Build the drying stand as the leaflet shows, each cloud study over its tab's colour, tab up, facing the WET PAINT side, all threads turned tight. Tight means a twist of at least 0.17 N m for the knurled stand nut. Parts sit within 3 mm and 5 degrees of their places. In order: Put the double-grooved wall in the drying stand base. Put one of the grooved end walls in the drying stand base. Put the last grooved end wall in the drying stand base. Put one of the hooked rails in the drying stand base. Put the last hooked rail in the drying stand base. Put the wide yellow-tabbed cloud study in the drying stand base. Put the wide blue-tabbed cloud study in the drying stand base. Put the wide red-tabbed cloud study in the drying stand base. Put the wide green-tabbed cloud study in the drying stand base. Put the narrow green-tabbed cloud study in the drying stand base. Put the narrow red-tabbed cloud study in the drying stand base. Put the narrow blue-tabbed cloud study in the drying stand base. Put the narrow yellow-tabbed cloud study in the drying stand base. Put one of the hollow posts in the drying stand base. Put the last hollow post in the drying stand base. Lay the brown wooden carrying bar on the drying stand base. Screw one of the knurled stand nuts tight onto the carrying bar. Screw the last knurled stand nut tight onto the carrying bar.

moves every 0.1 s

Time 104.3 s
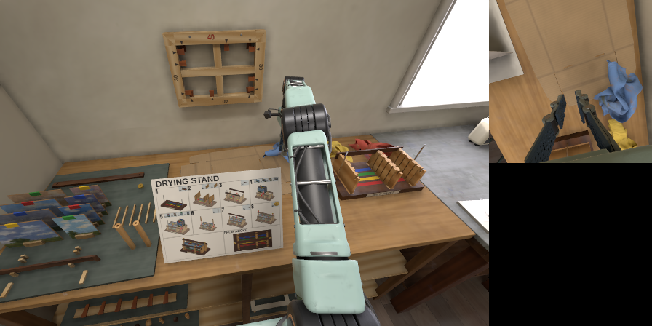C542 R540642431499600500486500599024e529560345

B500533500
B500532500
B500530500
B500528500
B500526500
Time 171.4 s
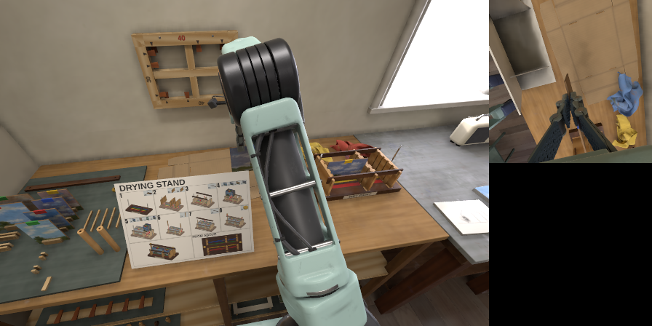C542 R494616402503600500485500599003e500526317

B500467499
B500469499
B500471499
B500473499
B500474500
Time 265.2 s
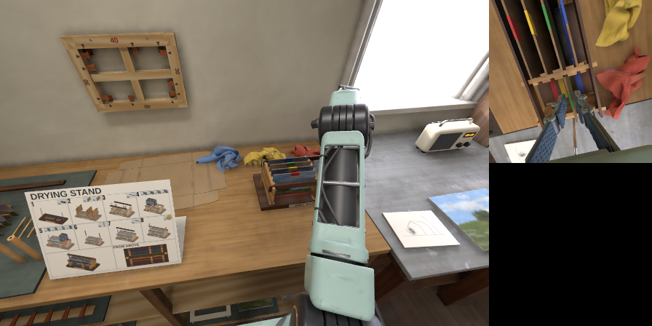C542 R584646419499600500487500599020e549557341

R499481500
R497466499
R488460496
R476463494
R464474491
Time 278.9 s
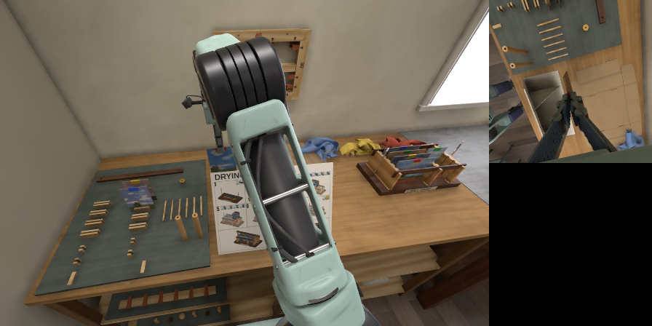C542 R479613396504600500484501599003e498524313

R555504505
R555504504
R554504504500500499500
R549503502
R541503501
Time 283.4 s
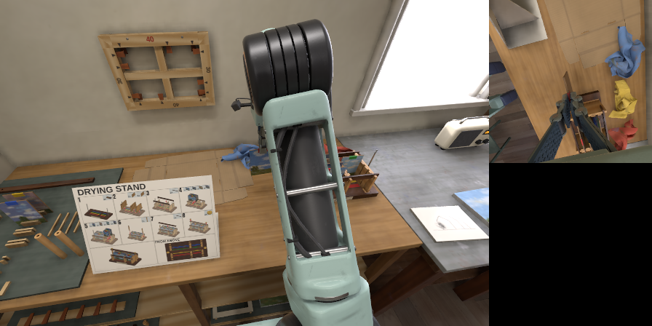C542 R514615398506600501485500599003e510521314

B500487500
B500490500
B500493500
B500496500
hold
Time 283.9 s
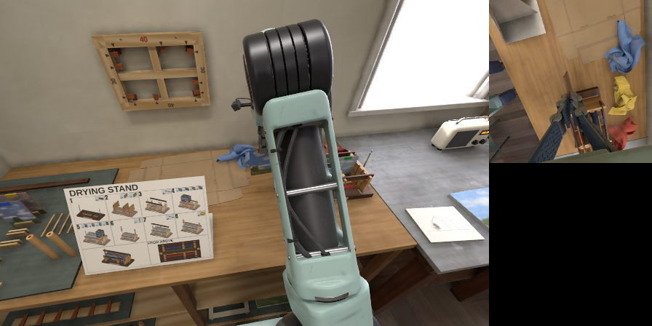C542 R514615398506600501485500599003e510521314

hold
R516494502
R533488503
R546484504500500500500
R549484505
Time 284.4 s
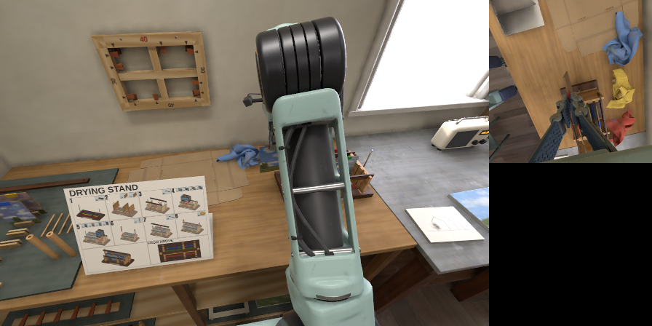C542 R526611400506600501485500599003e514520314

R550483505500501499500
R549483505
R550482505500500498500
R549483505
R549483505
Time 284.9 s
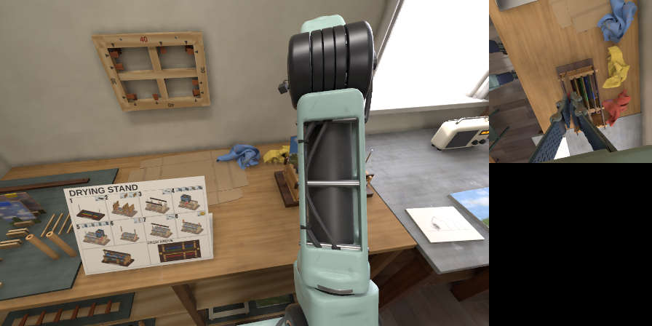C542 R553602402507600501485500599003e525522318

R550483505
R550484505501501499500
R550486505
R550488505
R552490505500500499500
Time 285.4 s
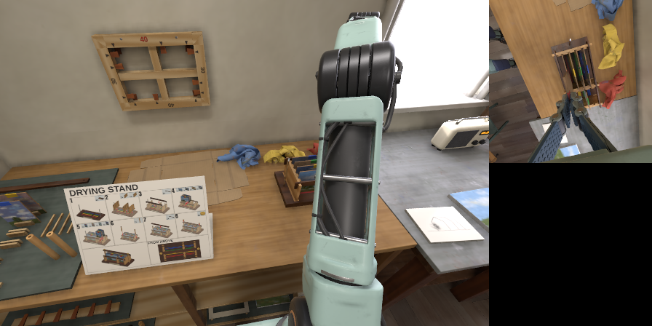C542 R577594405508600501486500599003e539529324

R552495506
R552501505500500498500
R547514504
R541525503
R528537503
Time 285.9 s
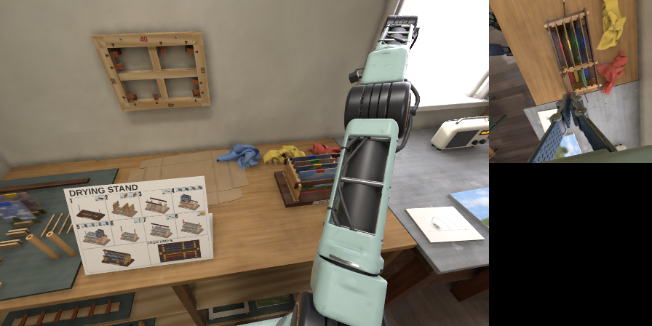C542 R606598407509600501486500599003e556545331

R516545504
R505545503
R501537502
R500520500
hold
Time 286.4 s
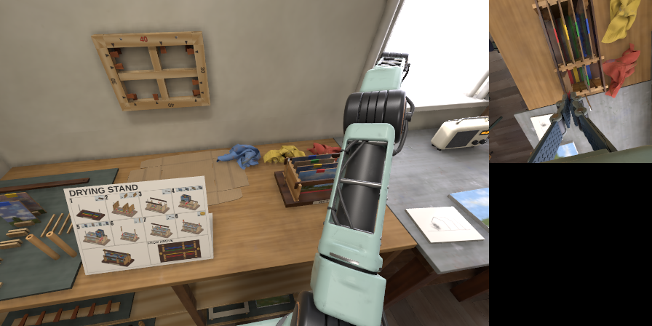C542 R610618408510600501486500599003e556547333

R499499500
hold
hold
hold
R500505499
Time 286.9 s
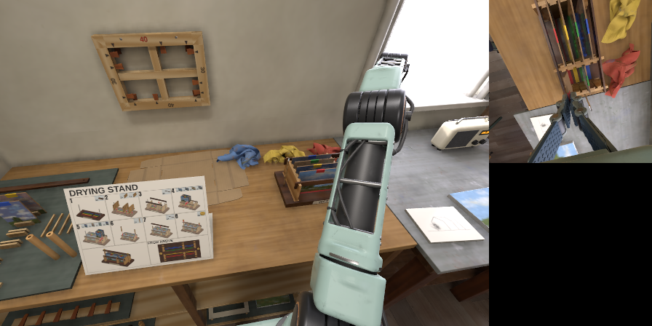C542 R610618408510599501486500599003e556547333

R500510499501500500500
R499510500
R498507500
R497505500
R496503500
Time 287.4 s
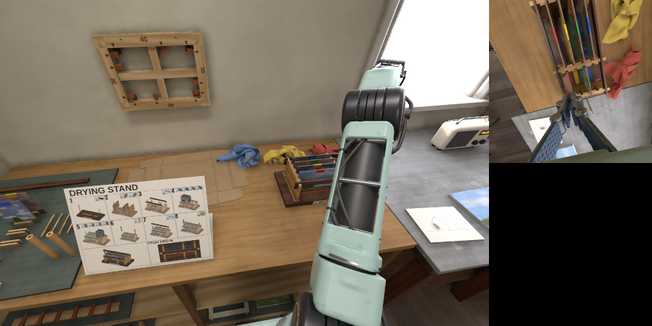C542 R609622408510599502486499599003e555546333

R497504499500500501500
R500507500
R504509501499500503500
R507509501499500505500
R509514501499500507500
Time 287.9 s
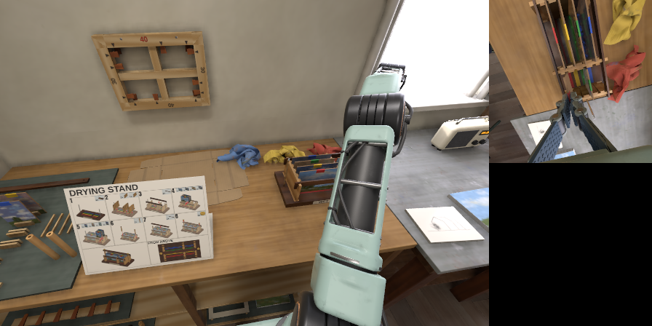C542 R610626408506600501486500599003e558550334

R510520501500500507500
R507527501500500505500
R502531501
R500532501
R499529500
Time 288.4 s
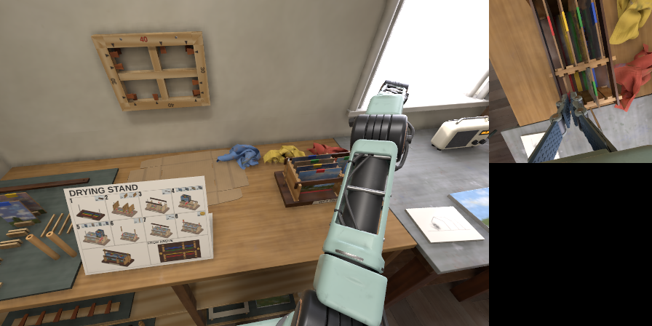C542 R613640409498600501486499599003e565561336

R500520500
R500512500
R500505500
hold
hold
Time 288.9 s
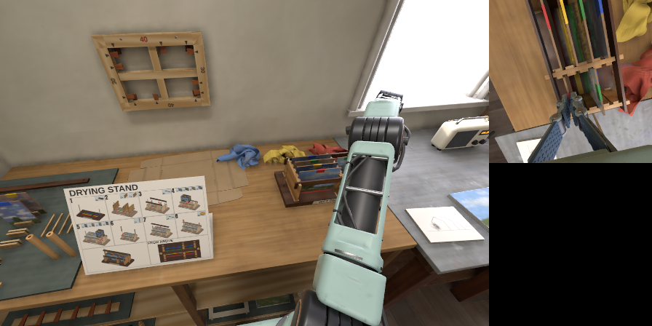C542 R613646409499600501486499599003e565562337

R500500500500500500514
hold
hold
hold
R500497500
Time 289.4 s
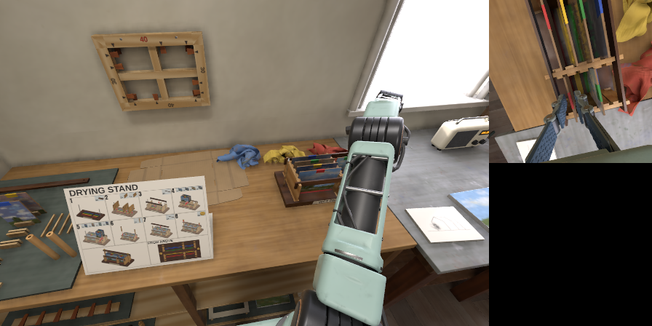C542 R613646409499600501486499599020e565562337

R499483500
R497467498
R487462491
R474468484
R464479480
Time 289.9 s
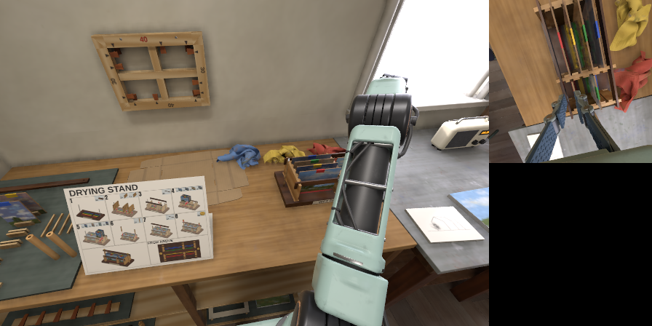C542 R605631404499600501486498599020e559549333

R458488479499499500500
R455495479
R453499482
R451502484498500500500
R452504487
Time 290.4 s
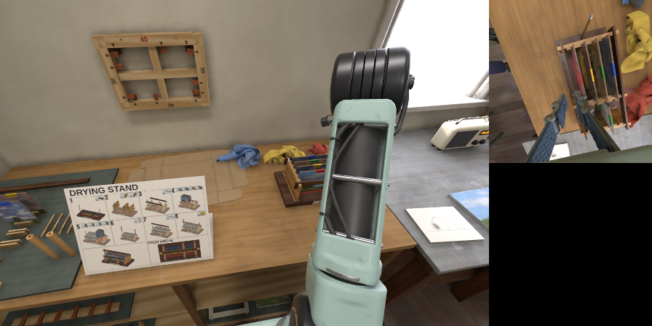C542 R580629394499600500485500599020e542529323

R451506490499500500500
R450507493
R450507496
R448508500
R448509504499500500500
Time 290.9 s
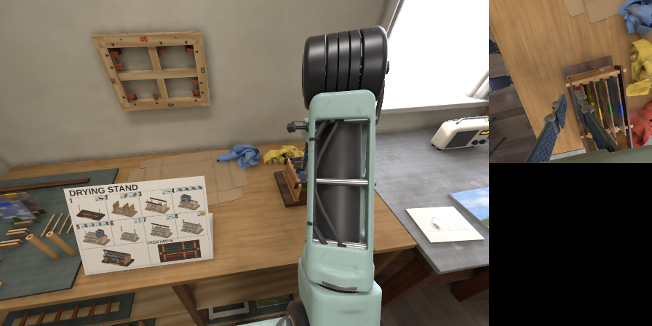C542 R553633392500600500485500599020e529523319

R447509507
R448509510
R448508513
R450508517499499501500
R451508519
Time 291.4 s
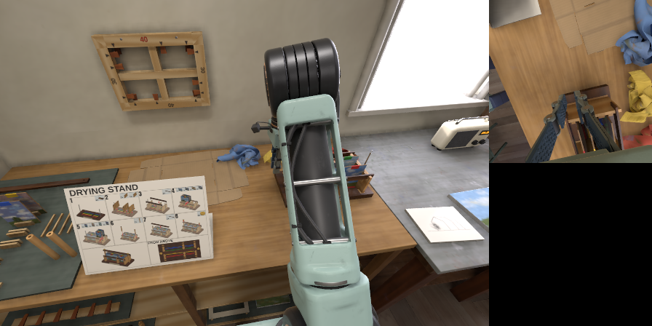C542 R525638399500600498485502599020e517527322

R457507519500500500500
R465506515
R481503509
R494501504
hold
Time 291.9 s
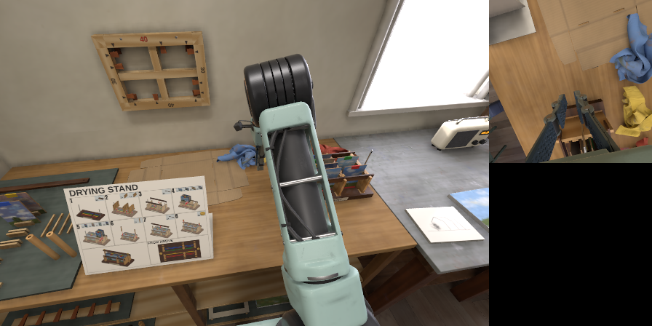C542 R513640404500600498485502599020e510533326

hold
hold
hold
hold
R501500500
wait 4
B500502500
B500505500
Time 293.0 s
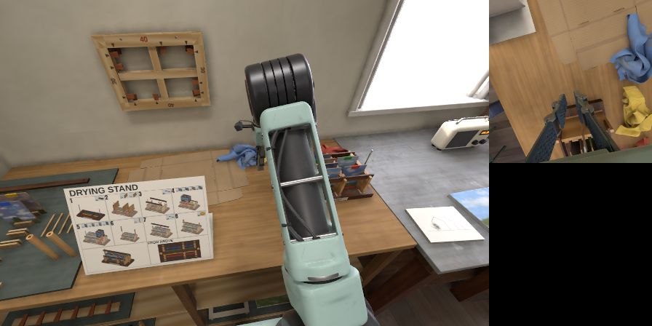C542 R513640404500600498485502599020e510532326

B500508500
B500510500
B500513500
B500515500
B500518500
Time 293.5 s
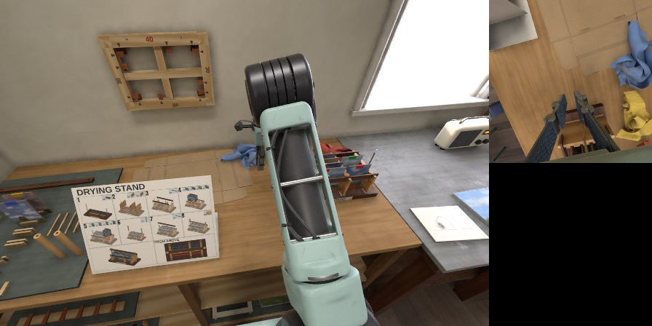C542 R513640404500600498485502599020e511532326

B500520500
B500522500
B500524500
B500527500
B500529500
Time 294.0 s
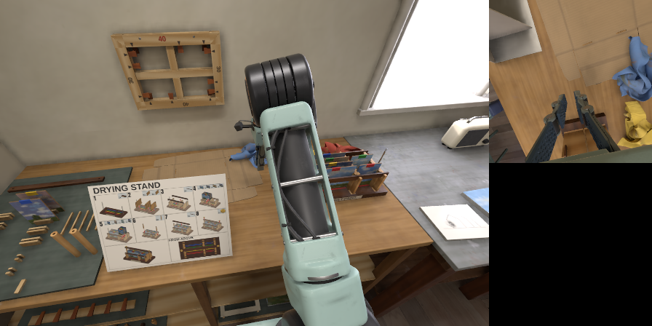C542 R513640404500600498485502599020e510532326

B500530500
B500532500
B500533500
B500534500
B500536500
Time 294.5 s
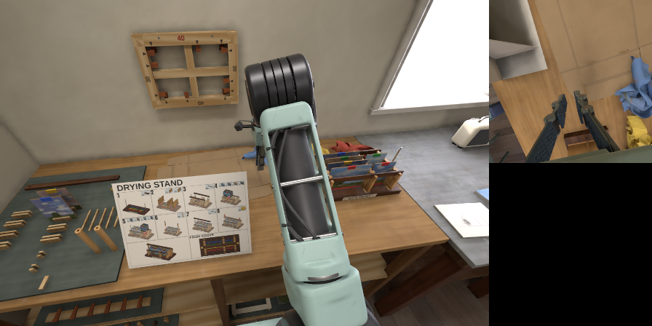C542 R513640404500600498485502599020e511532326

B500538500
B500538500
B500539500
B500539500
B500540500
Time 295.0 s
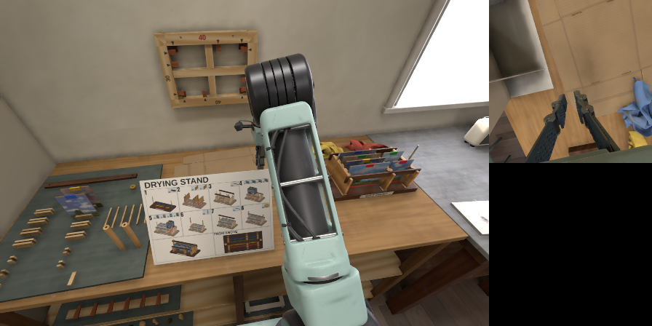C542 R513640404500600498485502599020e510532326

B500540500
B500540500
B500540500
B500540500
B500540500
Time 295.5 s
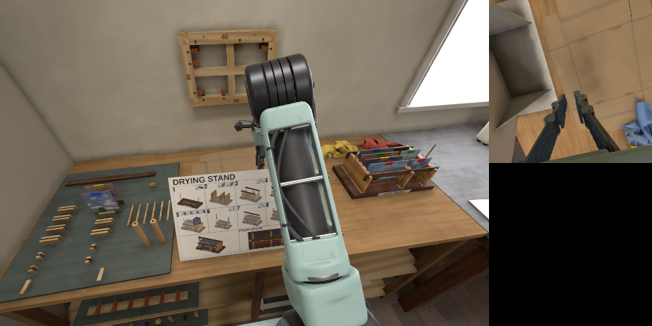C542 R513640404500600498485502599020e511532326

B500539501
B500538501
B500537500
B500537499
B500535500
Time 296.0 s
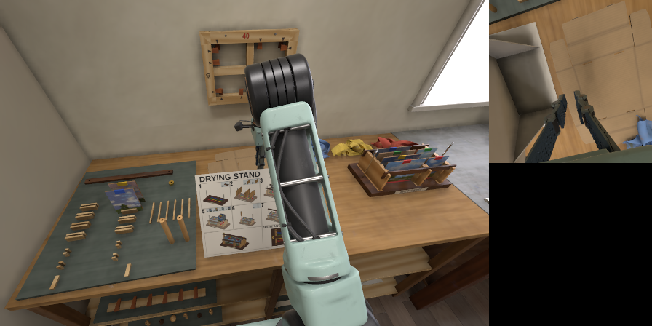C542 R513640404500600498485502599020e511532326

B500533500
B500532500
B500530500
B500529500
B500527500
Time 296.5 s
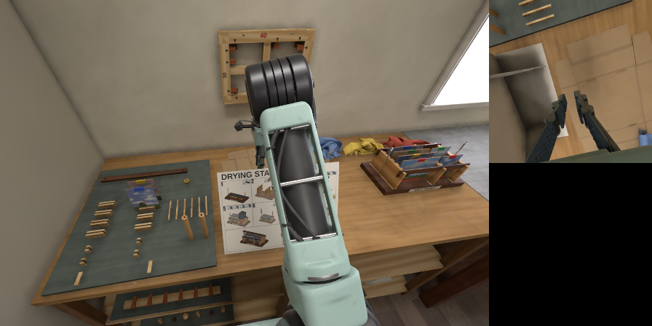C542 R513640404500600498485502599020e511532326

B500525500
B500522500
B500520500
B500518500
B500516500
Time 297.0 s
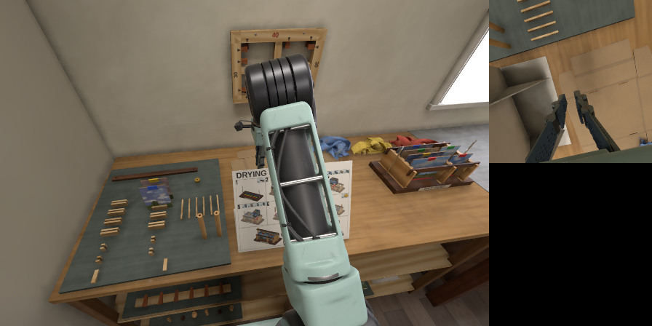C542 R513640404500600498485502599020e511532326

B500513500
B500511500
B500508500
B500506500
hold
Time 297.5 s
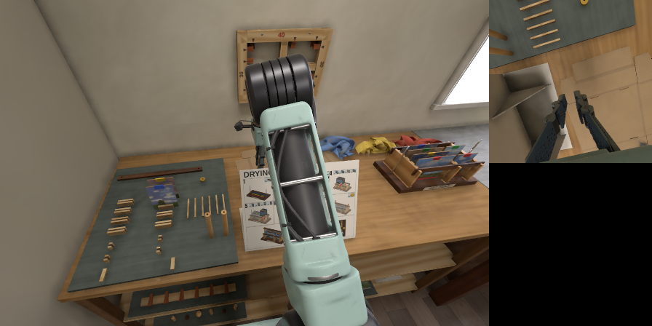C542 R513640404500600498485502599020e511532326

hold
hold
R483500497
R464501493
R451501490
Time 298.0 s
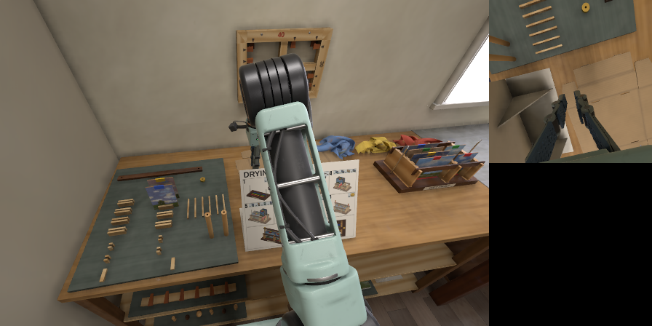C542 R505640403500600498485502599020e507532325

R449500489499500500500
R448500489
R447501490
R446501489
R446501489499500500500
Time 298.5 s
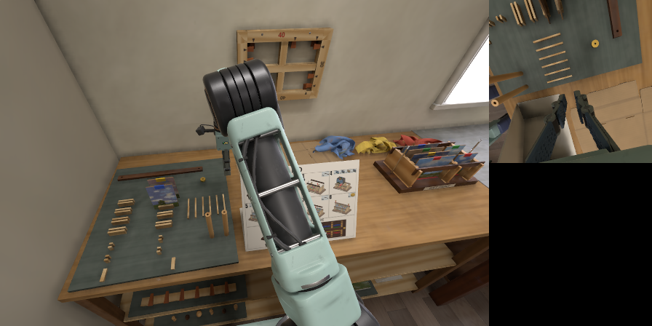C542 R478640397500600497485503599020e495534322

R446500489
R448501489
R447501489
R448501490499500500500
R447501490
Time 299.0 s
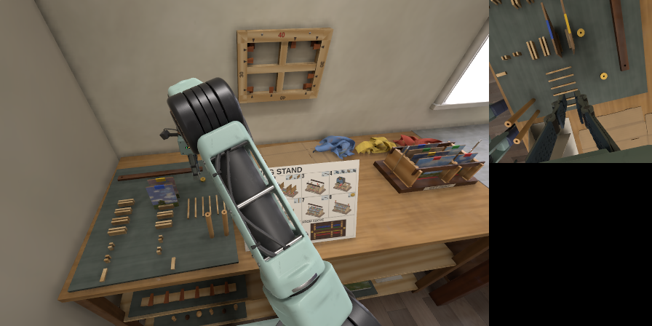C542 R452641392501600496485504599020e482540320

R448501489
R447501489500499501500
R448501489
R454501491499500501500
R463501493
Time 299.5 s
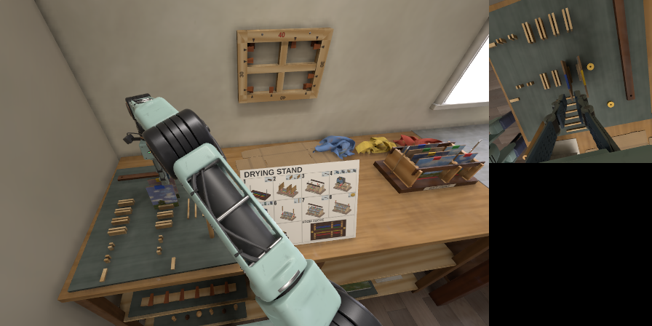C542 R424641386501600495484506599020e471553319

R479501496
R492500498
hold
hold
hold
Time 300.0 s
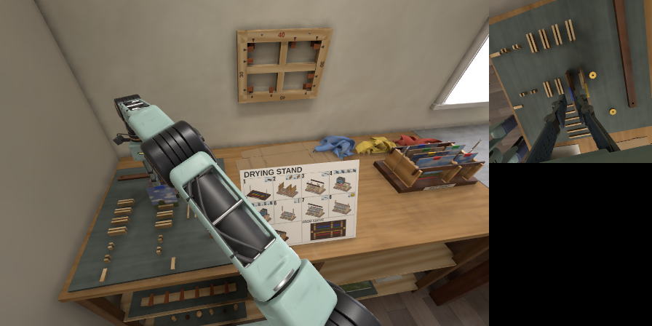C542 R416641385500600494484506599020e468558320

hold
hold
R499500501
hold
hold
hold
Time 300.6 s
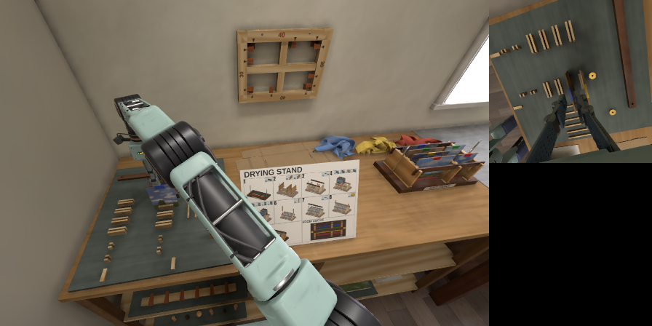C542 R416641385500600494484506599020e469558320

R500510499
R500519499500500499500
R500520499
R500514500
R500508500
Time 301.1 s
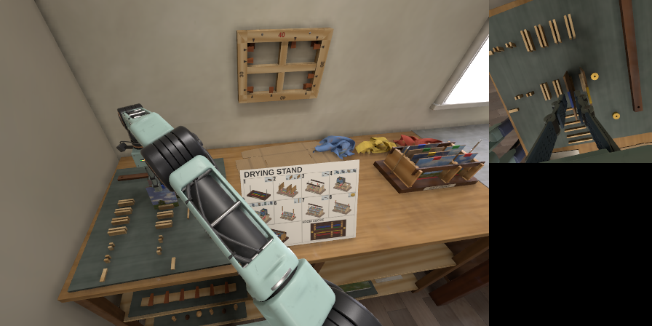C542 R416648385501600494484506599020e468561321

R500505500
R500503500
hold
hold
R500500500500500500480
hold
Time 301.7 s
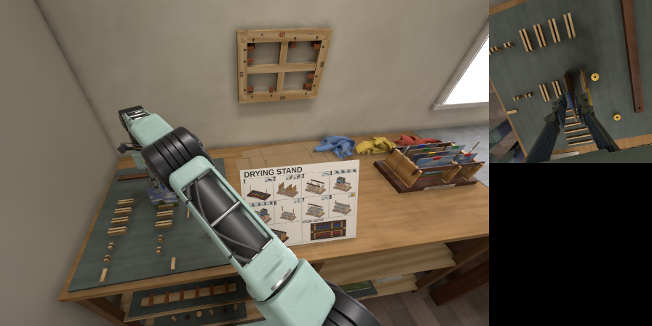C542 R416650385501600494484506599018e467561321

hold
hold
hold
hold
R500491500
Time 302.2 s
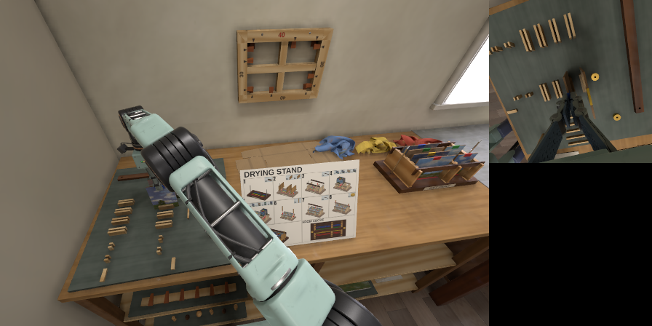C542 R416650385501600494484506599003e467561321

R500475500
R503464501
R508463502
R517473505
R529488508500500499500
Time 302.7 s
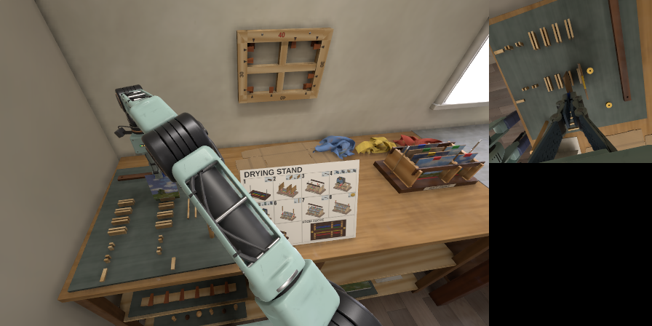C542 R421634386501600494484506599003e471554320

R536502509
R536509510501500499500
R526508507
R513504503
hold
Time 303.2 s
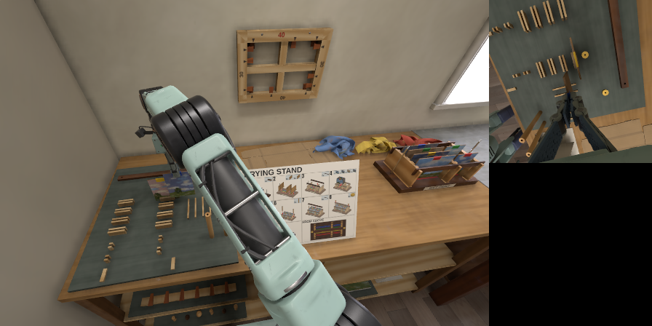C542 R434637389501600495484505599003e476546319

hold
R499500500
hold
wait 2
B500499500
B500496500
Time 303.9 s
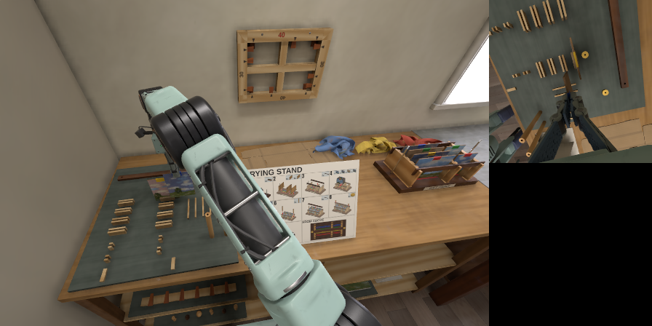C542 R434637389502600495484505599003e476546319

B500494500
B500492500
B500490500
B500488500
B500486500
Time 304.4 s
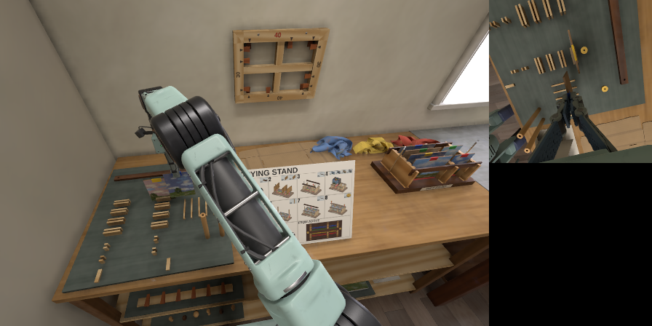C542 R434637389502600495484505599003e476546319

B500485500
B500483500
B500481500
B500479501
B500477501
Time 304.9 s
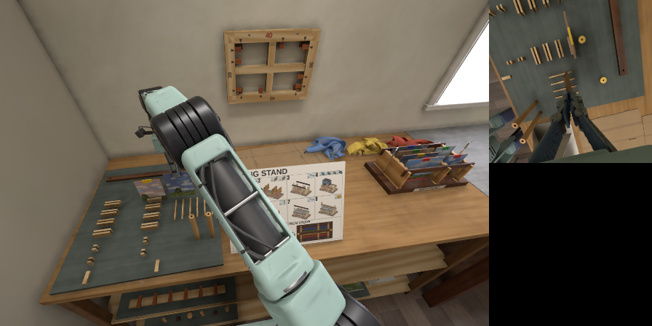C542 R434637389502600495484505599003e477546319

B500475500
B500474500
B500473500
B500472500
B500470500
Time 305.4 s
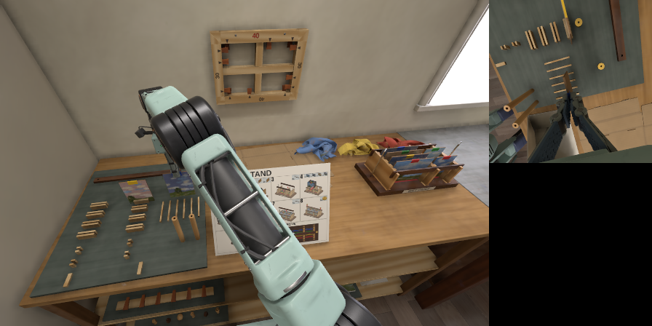C542 R434637389502600495484505599003e476546319

B500468501
B500467501
B500466500
B500466500
B500464500
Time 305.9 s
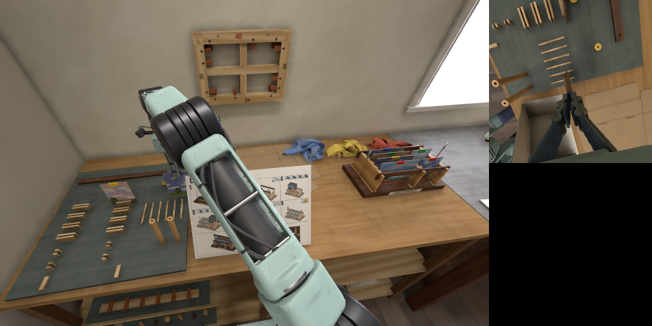C542 R434637389502600495484505599003e476546319

B500463500
B500462501
B500462501
B500461500
B500460500
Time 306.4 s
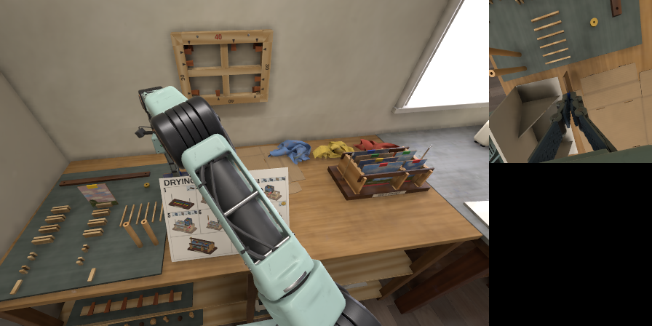C542 R434637389502600495484505599003e476546319

B500459500
B500459501
B500459501
B500459500
B500458500
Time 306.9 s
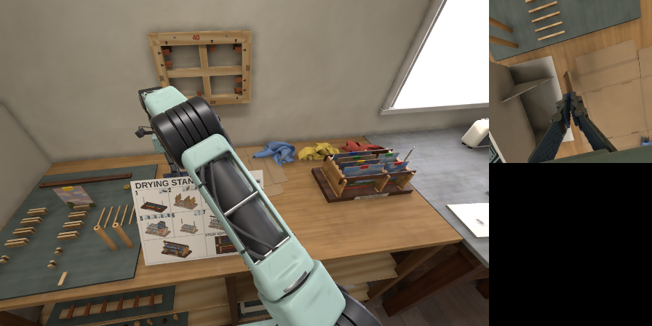C542 R434637389502600495484505599003e476546319

B500459500
B500459501
B500460501
B500460500
B500460500
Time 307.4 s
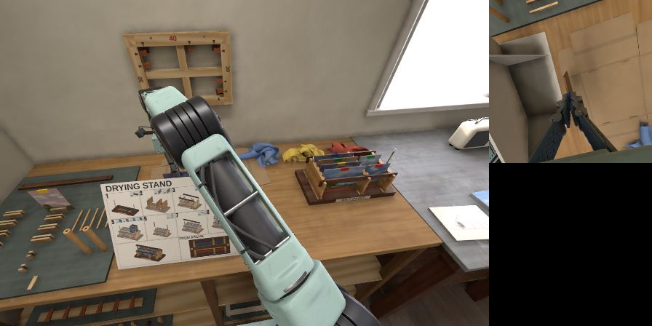C542 R434637389502600495484505599003e476546319

B500460500
B500461501
B500462501
B500463500
B500464500
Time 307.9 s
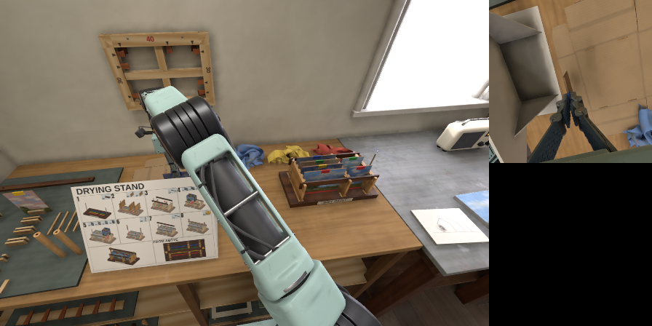C542 R434637389502600495484505599003e476546319

B500465500
B500466501
B500466500
B500468500
B500469500
